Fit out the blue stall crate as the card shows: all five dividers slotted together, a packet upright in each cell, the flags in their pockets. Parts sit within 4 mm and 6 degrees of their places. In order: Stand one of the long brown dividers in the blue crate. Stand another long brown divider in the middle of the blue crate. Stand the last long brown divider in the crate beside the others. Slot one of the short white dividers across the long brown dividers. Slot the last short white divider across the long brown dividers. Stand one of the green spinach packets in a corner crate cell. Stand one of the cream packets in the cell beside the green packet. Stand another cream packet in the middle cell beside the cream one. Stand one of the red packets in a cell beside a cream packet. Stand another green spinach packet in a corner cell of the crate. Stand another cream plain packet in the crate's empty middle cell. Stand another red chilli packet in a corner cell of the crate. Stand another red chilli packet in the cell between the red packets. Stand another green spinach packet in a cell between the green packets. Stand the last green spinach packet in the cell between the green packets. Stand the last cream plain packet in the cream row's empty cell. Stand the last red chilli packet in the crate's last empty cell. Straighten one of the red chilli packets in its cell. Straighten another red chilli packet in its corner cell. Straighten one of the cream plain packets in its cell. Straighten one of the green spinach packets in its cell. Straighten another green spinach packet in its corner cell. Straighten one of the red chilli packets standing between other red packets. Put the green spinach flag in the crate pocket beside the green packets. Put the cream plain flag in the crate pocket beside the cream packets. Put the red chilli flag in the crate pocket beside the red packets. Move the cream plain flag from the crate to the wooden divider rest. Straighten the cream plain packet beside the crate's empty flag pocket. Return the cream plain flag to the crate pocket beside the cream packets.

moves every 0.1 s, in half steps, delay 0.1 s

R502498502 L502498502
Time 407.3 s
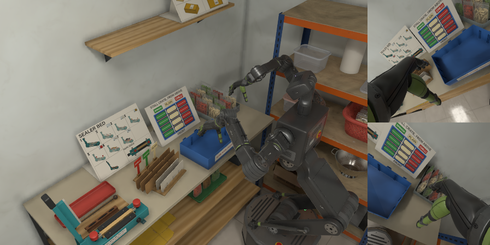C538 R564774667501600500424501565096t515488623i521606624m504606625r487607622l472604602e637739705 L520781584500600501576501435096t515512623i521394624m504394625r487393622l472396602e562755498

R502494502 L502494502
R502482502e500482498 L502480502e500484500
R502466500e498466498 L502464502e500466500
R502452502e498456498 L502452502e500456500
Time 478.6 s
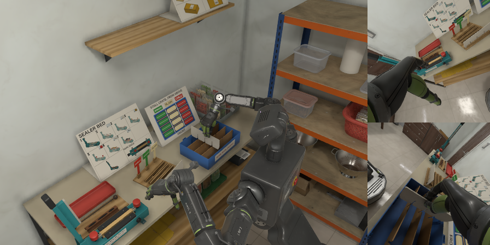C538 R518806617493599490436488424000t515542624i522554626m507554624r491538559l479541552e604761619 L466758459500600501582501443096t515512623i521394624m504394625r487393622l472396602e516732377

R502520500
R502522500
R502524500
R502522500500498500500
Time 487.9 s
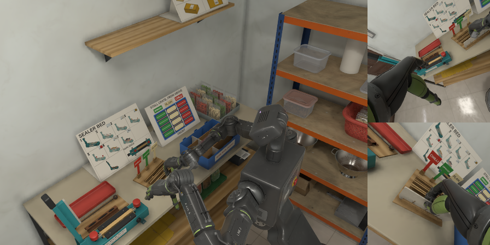C538 R463825555489599507416487553000t515541624i523553625m506553625r490540562l479540556e546769592 L466758458500600501582501443096t515512623i521394624m504394625r487393622l472396602e516732378

Rt505535480r500500497l500500498
hold
Rr500498498l500501498
hold
hold
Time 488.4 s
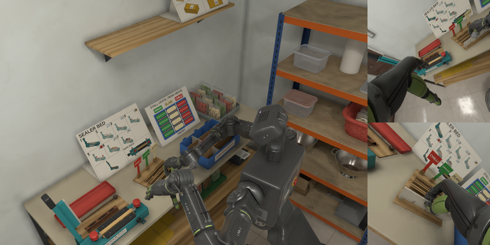C538 R463825556489599507416486553000t515541624i523552625m507553625r490539559l478541553e546769592 L466758458500600501582501443096t515512623i521394624m504394625r487393622l472396602e516732378

hold
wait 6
R502474500
R505450503500498500500e500468508
R516438517500492500500e513458524
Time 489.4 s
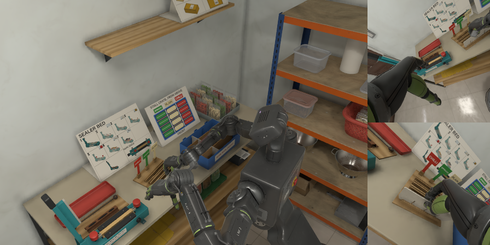C538 R463821555488599507416486552000t515541624i523552625m507553625r490538558l478541552e546769592 L466758458500600501582501443096t515512623i521394624m504394625r487393622l472396602e516732378

R531434532500484500500
R546440552498476498500
R559450565500470498500
R564456572500466500500
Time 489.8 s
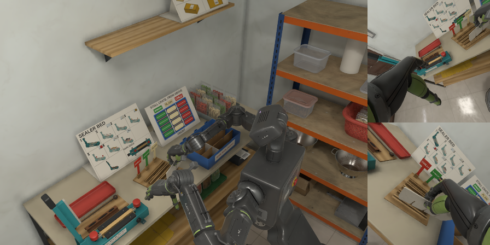C538 R470809564488599505409487540000t515541624i523552625m507553625r490538558l478541552e554760601 L466758458500600501582501443096t515512623i521394624m504394625r487393622l472396602e516732378

R564460572498466500500e607472561
R562472571498466498500
R561486569500466498500
R562496571500466498500
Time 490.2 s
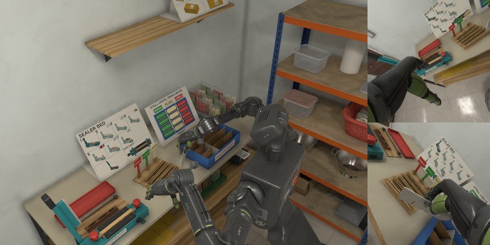C538 R484802579487599502402487515000t515541624i523552625m507553625r490538558l478541552e577755614 L466758459500600501582501443096t515512623i521394624m504394625r487393622l472396602e517731377

R562498571500464500500
R562498573500464500500
R564498572500466498500
R564498570500466498500
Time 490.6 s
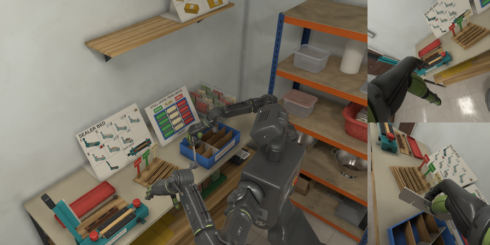C538 R497801595487599499401487489000t515541624i523552625m507553625r490538558l478541552e598755619 L466758459500600501582501443096t515512623i521394624m504394625r487393622l472396602e517732377

R561500569500464500500
R561500569500464500500
R562500571500464498500
R561500569500464498500
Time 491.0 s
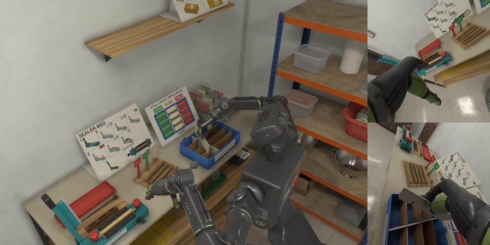C538 R511801610488599495407487464000t515541624i523552625m507553625r490538558l478541552e612757619 L466758459500600501582501443096t515512623i521394624m504394625r487393622l472396602e517732377

R561498569500464500500
R561498569500466500500e504498501
R559498567502466498500
R556498562502468498500
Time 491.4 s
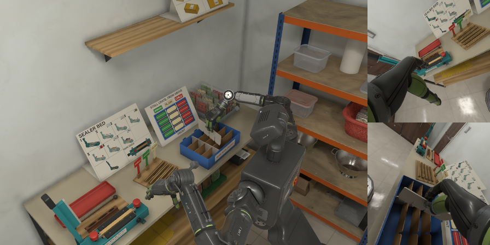C538 R525802625490599492420487442000t515541624i523552625m507553625r490538558l478541552e616758618 L466758459500600501582501443096t515512623i521394624m504394625r487393622l472396602e516732377

R548500555500472498500
R540502545500476500500
R529504533502482500500
R516502517502490498500
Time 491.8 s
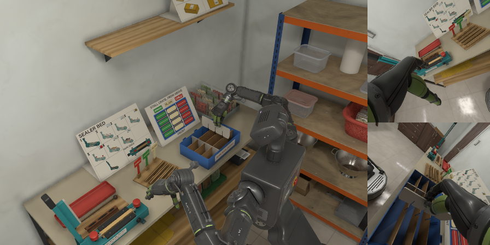C538 R535802637491599490433487427000t515541624i523552625m507553625r490538558l478541552e613759618 L466758459500600501582501443096t515512623i521394624m504394625r487393622l472396602e516732378

R505500505
hold
hold
hold
hold
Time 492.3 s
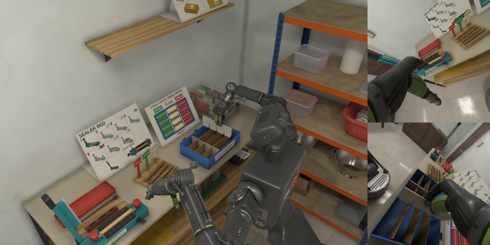C538 R536802638492599490435488425000t515541624i523552625m507553625r490538558l478541552e611759619 L466758459500600501582501443096t515512623i521394624m504394625r487393622l472396602e516732378

hold
R500498498
hold
R500498498
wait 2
R498504498500502500500
R495510497498504502500
R497514496
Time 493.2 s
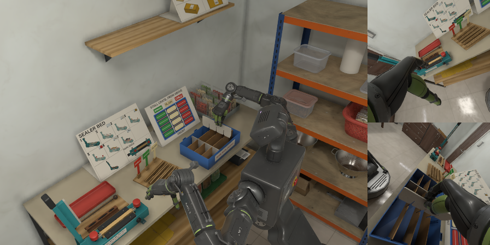C538 R535803638492599490435488425000t515541624i523552625m507553625r490538558l478541552e611759619 L466758459500600501582501443096t515512623i521394624m504394625r487393622l472396602e516732378

R500514500
R502508500
hold
hold
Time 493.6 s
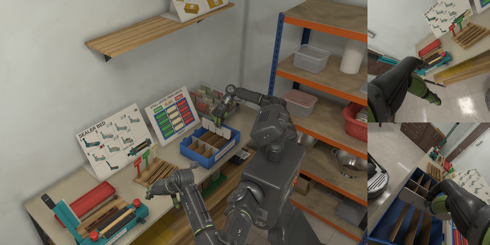C538 R535806638491599490434487426000t515541624i523552625m507553625r490538558l478541552e611760618 L466758459500600501582501443096t515512623i521394624m504394625r487393622l472396602e516732378

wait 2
R500500500
R500504500500500498500
R502512498
R502518498
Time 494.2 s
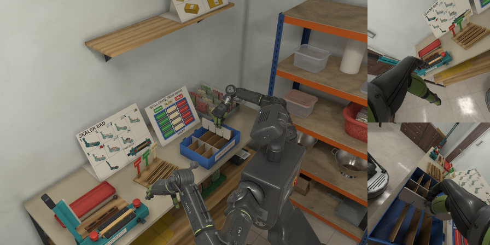C538 R535806638492599490434487426000t515541624i523552625m507553625r490538558l478541552e611760619 L466758459500600501582501443096t515512623i521394624m504394625r487393622l472396602e516732378

R502522500
R502522500
R502522500e496502501
R500520498e496498501
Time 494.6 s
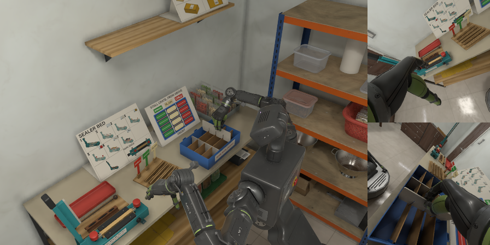C538 R535811638492599490434487426000t515541624i523552625m507553625r490538558l478541552e611762618 L466758459500600501582501443096t515512623i521394624m504394625r487393622l472396602e516732378

R500512498e498502500
hold
hold
hold
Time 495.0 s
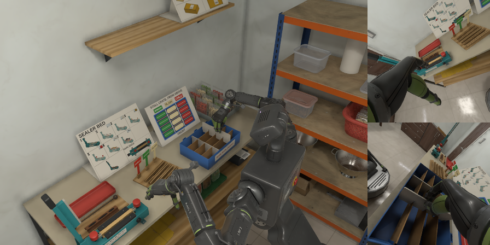C538 R535814638492599490434487426000t515541624i523552625m507553625r490538558l478541552e610762618 L466758459500600501582501443096t515512623i521394624m504394625r487393622l472396602e516732377

hold
R502508500
R502522500
R500534500
R500542500
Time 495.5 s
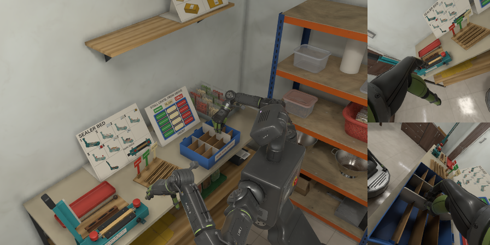C538 R535817638492599490434487426000t515541624i523552625m507553625r490538558l478541552e610763618 L466758459500600501582501443096t515512623i521394624m504394625r487393622l472396602e516732377

R502538500
R502528500
hold
R502502500
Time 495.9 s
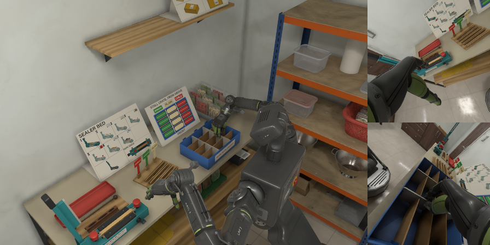C538 R535825638492599489434487426000t515541624i523552625m507553625r490538558l478541552e609767618 L466758459500600501582501443096t515512623i521394624m504394625r487393622l472396602e516732377

hold
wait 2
Rt502519492i498490496m499491495
Rt500499500i500499500m500499500
Rt500498500i500502500m500502500
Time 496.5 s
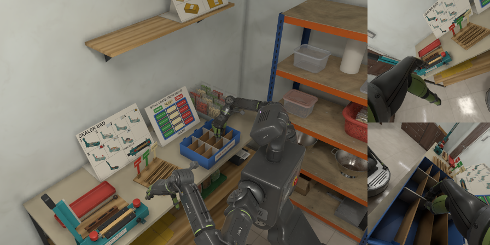C538 R535825638492599490434487426000t515541624i524553625m507553625r490538558l478541552e609767618 L466758459500600501582501443096t515512623i521394624m504394625r487393622l472396602e516732377

Rt500496500i500504500m500504500
Rt500490500i500512500m500510499r500500502l500500502
Rt500483500i500518500m499517500l500500503
R500498498t500487501i500513500m499513501r500501505l500499503
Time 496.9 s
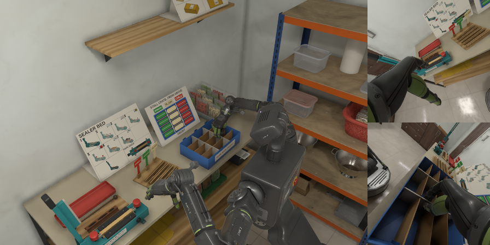C538 R535825638492599490434487426008t515536624i524558625m507558625r490538559l478541553e609767618 L466758459500600501582501443096t515512623i521394624m504394625r487393622l472396602e516732377

Rt500493500r500501503l500500503
Rm500501500l500500502
Rr500501502l500500502
hold
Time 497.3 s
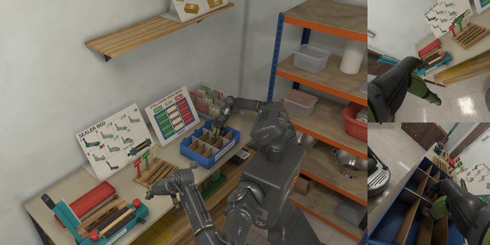C538 R535825638492599490434487426033t515523624i524571625m506571625r490539563l478541557e609767618 L466758459500600501582501443096t515512623i521394624m504394625r487393622l472396602e516732377

hold
Rr500501501l500500501
Rr500501501
R500482500l501499501
R500454500r500500501
R503440504500510500500
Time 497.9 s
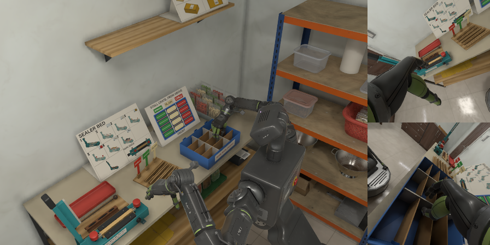C538 R535824638492599490434487426033t515523624i524571625m507571625r490540565l478540559e609766618 L466758459500600501582501443096t515512623i521394624m504394625r487393622l472396602e516732377

R504446509500524500500
R502458512500532498500e535474499
R501470514500536498500
R501476514500536500500
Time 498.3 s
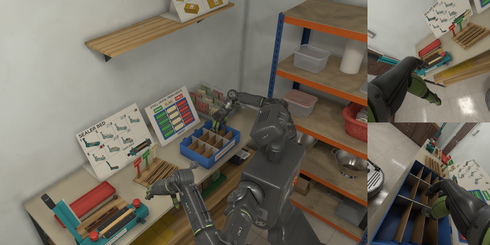C538 R535813640491599491423487437033t515523624i524571625m507571625r490540566l479539559e614761618 L466758459500600501582501443096t515512623i521394624m504394625r487393622l472396602e516732377

R501478514502536500500
R501478514502536498500
R501478514500534498500
R501478514500534500500
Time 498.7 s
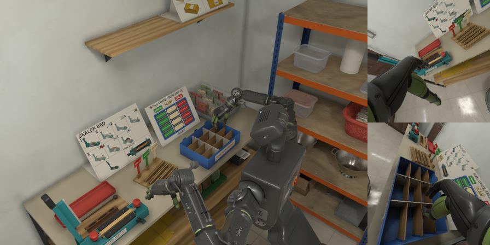C538 R535809643491599494409489460033t515523624i524571625m507571625r490540566l479539559e622759617 L466758459500600501582501443096t515512623i521394624m504394625r487393622l472396602e516732377

R501478514502536500500
R501478514502536498500
R501478514502536498500
R501478514502536500500
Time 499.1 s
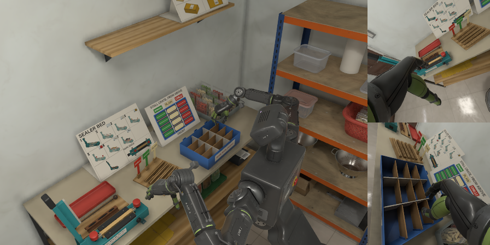C538 R535804647491600497401490486033t515523624i524571625m507571625r490540566l479539559e627757616 L466758459500600501582501443096t515512623i521394624m504394625r487393622l472396602e516732377

R499478515502534500500
R499480513500530498500
R500488510500528498500
R502492508502520500500
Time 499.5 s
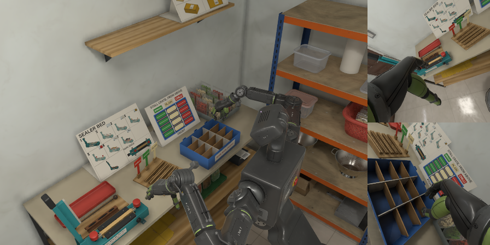C538 R535800650491600500401492512033t515523624i524571625m507571625r490540566l479539559e630756615 L466758459500600501582501443096t515512623i521394624m504394625r487393622l472396602e516732377

R501496504
hold
hold
B500497501
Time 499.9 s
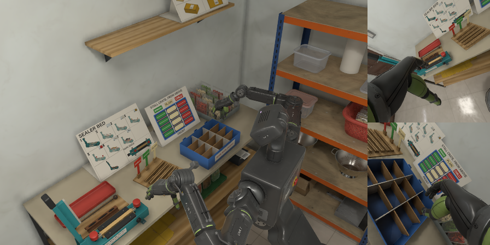C538 R535799651492600501402492520033t515523624i524571625m507571625r490540566l479539559e630755614 L466758459500600501582501443096t515512623i521394624m504394625r487393622l472396602e516732377

B500489504
B500476507
R505502505498500500500 B500464511
B500455514
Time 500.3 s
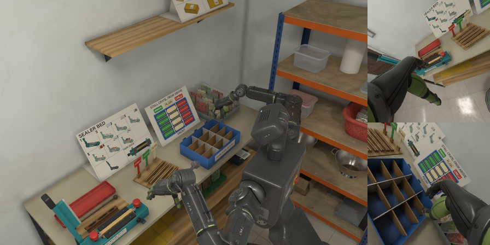C538 R535798653492600502402492519033t515523624i524571625m507571625r490540566l479539559e632755619 L468758460500600501583501444096t515512623i521394624m504394625r487393622l472396602e520732381

B501448516
B501444517
B501443517
B500445517
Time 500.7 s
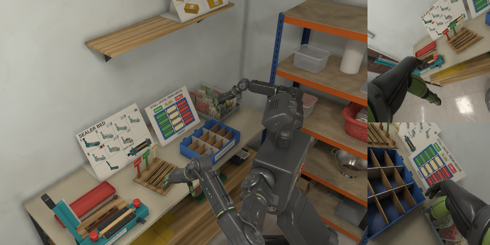C538 R541799671492600500401492515033t515523624i524571625m507571625r490540566l479539559e638755640 L483758475500600501586501448096t515512623i521394624m504394625r487393622l472396602e538732397

B500450515
B501458513
B501468510
B500479507
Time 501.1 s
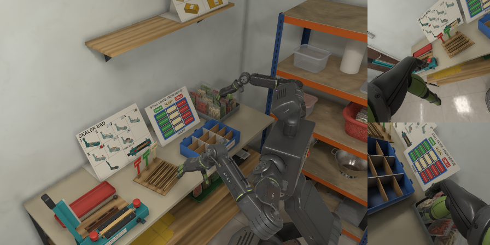C538 R545799688491600499401492510033t515523624i524571625m507571625r490540566l479539559e643755661 L497757489499600500588501452096t515512623i521394624m504394625r487393622l472396602e554732413

B500490503
hold
hold
hold
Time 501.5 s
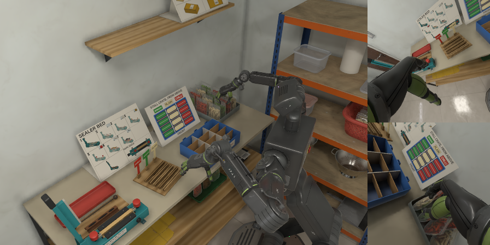C538 R545799692492600499401492509033t515523624i524571625m507571625r490540566l479539559e644755666 L499758492500600501589501454096t515512623i521394624m504394625r487393622l472396602e559732417

hold
hold
hold
hold
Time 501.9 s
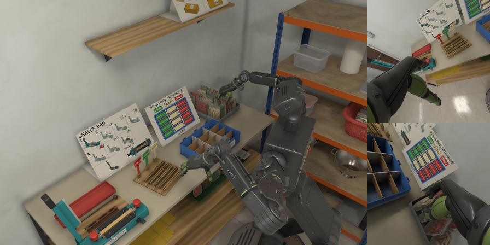C538 R545799691492600500401492509033t515523624i524571625m507571625r490540566l479539559e644755666 L499758492500600501589501454096t515512623i521394624m504394625r487393622l472396602e558732417

hold
R498498502500510500500
R500498508500522500500
R501498512498530500500
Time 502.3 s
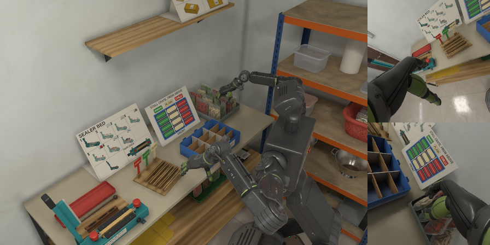C538 R545799692492600500401492512033t515523624i524571625m507571625r490540566l479539559e644755666 L499758492500600501589501453096t515512623i521394624m504394625r487393622l472396602e558732418

R499500515498536498500
R497500515498536498500
R497500515500536500500
R499498515500536498500
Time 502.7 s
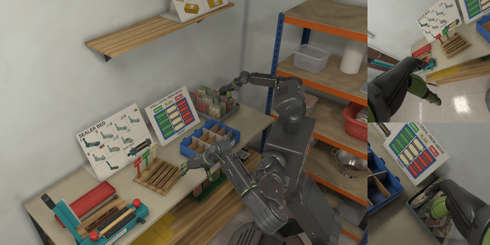C538 R545799695492600500407493536033t515523624i524571625m507571625r490540566l479539559e644755666 L499758492500600501589501454096t515512623i521394624m504394625r487393622l472396602e558732417

R499498515498536498500
R497498515498536500500
R497500515500536498500
R499500515500536498500
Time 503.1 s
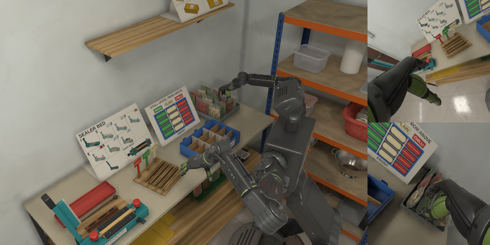C538 R545800699493600501420494560033t515523624i524571625m507571625r490540566l479539559e642755667 L499758492500600501589501454096t515512623i521394624m504394625r487393622l472396602e558732417

R499498515498538500500
R499500513498536498500
R499500515500536498500
R499500515500536498500e473494506
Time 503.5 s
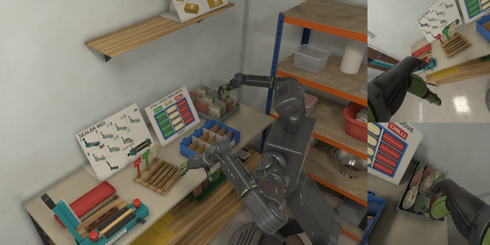C538 R544800702495600501440496580033t515523624i524571625m507571625r490540566l479539559e637755667 L499758492500600501589501454096t515512623i521394624m504394625r487393622l472396602e558732417

R499500515498536498500e470494504
R497498515498536498500e468496503
R499498515500536498500
R499498515500536498500
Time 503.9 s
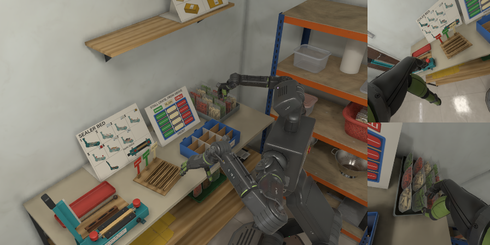C538 R544800705496600500464498593033t515523624i524571625m507571625r490540566l479539559e631755668 L499758492500600501589501454096t515512623i521394624m504394625r487393622l472396602e558732417

R499500515500536498500
R499500515498536500500
R499498515498536500500
R501498514500536498500
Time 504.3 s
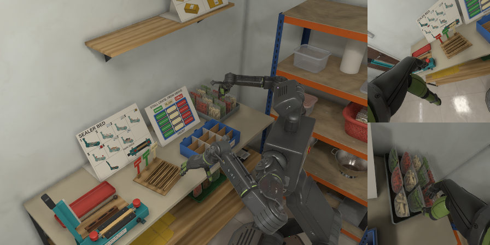C538 R544801709497600500492499600033t515523624i524571625m507571625r490540566l479539559e623755668 L499758492500600501589501454096t515512623i521394624m504394625r487393622l472396602e558732417

R499500515500536498500
R499500515498536498500
R499500515498534498500
R501498512500532498500e458494493
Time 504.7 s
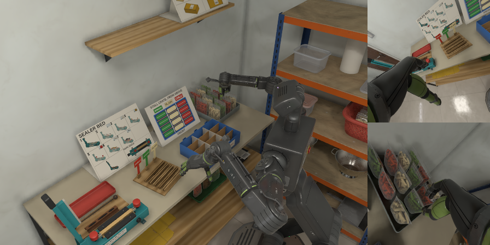C538 R543801712498600499519501598033t515523624i524571625m507571625r490540566l479539559e614755667 L499758492500600501589501454096t515512623i521394624m504394625r487393622l472396602e558732417

R501498512500530498500e462494494
R500500510500524500500e468498492
R501504506500518500500e474502495
R502502502500510500500
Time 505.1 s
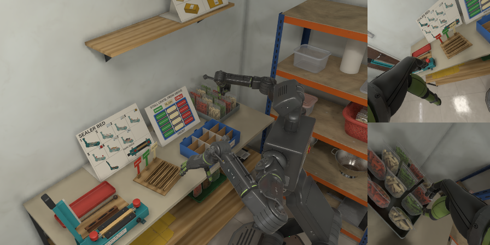C538 R543801715499600499541502591033t515523624i524571625m507571625r490540566l479539559e606754665 L499758492500600501589501454096t515512623i521394624m504394625r487393622l472396602e559732417

R502500500500504500500
hold
hold
hold
R496518499
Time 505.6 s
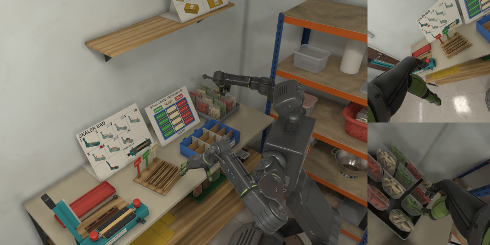C538 R543802716499600499545502589033t515523624i524571625m507571625r490540566l479539559e604754665 L499758492500600501589501454096t515512623i521394624m504394625r487393622l472396602e558732417

R490540500500502500500
R492554500
R496556499
R502550500
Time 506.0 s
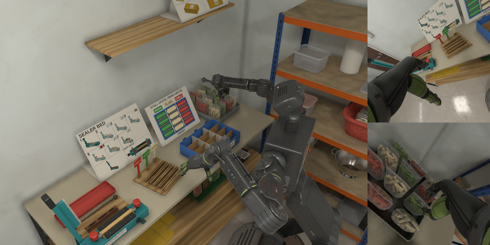C538 R541810716499600499546502589033t515523624i524571625m507571625r490540566l479539559e602758664 L499758492500600501589501454096t515512623i521394624m504394625r487393622l472396602e558732417

R504538499
R502518500
hold
R500498498
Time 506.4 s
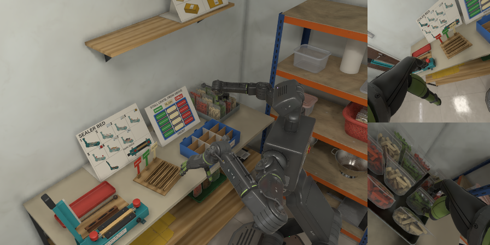C538 R541819716499600499546502589033t515523624i524571625m507571625r490540566l479539559e601762664 L499758492500600501589501454096t515512623i521394624m504394625r487393622l472396602e559732417

hold
Rt500506500i497494500m497493500
Rt500517500i498493501m497492501
Rt500517500i499493501m498491501
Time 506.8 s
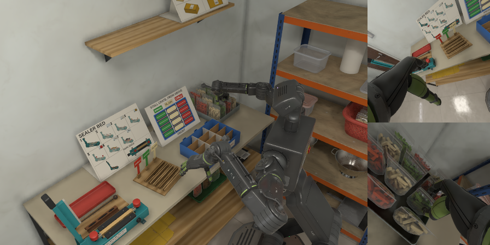C538 R541819716499600499546502589031t515524624i523570625m506569625r490540566l479539559e601762664 L499758492500600501589501454096t515512623i521394624m504394625r487393622l472396602e558732417

Ri500492500m500490499
Ri499490498m500489497
Ri499488498
Ri499490498
